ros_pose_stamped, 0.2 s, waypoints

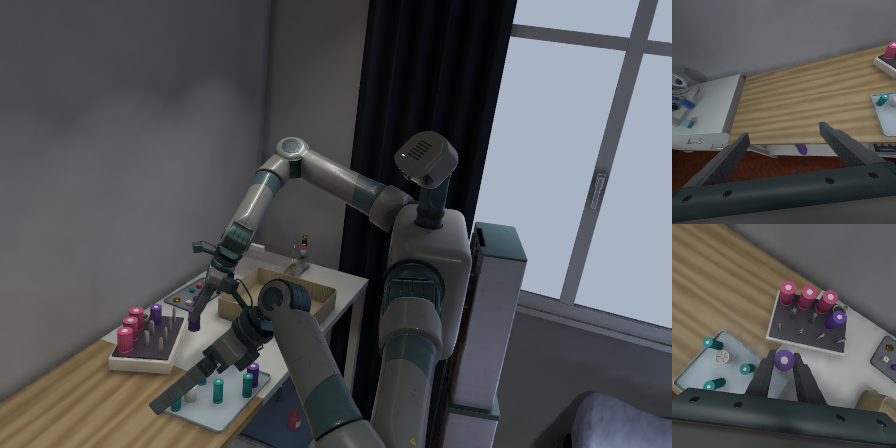R 646 -84 168, 41 10 -91, 24 -97 0, 32. L 469 491 370, 67 11 -73, -8 -97 -22, 128. Base. Camera 139 1345 1059, 9 -93 -36, -99 -14 10
right_pose: {position: {x: 0.6459, y: -0.0837, z: 0.1684}, orientation: {x: -0.970, y: -0.117, z: -0.213, w: 0.026}}
right_gripper: {position: 0.0318}
left_pose: {position: {x: 0.4694, y: 0.4910, z: 0.3705}, orientation: {x: -0.927, y: 0.078, z: -0.355, w: 0.088}}
left_gripper: {position: 0.1280}
base: {forward: 0.0000, left: 0.0000, turn_left: 0.000}

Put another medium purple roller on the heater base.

right_pose: {position: {x: 0.7074, y: -0.0977, z: 0.1730}, orientation: {x: -0.971, y: -0.101, z: -0.216, w: 0.020}}
right_gripper: {position: 0.0221}
left_pose: {position: {x: 0.4691, y: 0.4906, z: 0.3707}, orientation: {x: -0.927, y: 0.078, z: -0.355, w: 0.089}}
base: {forward: 0.0002, left: 0.0007, turn_left: 0.000}
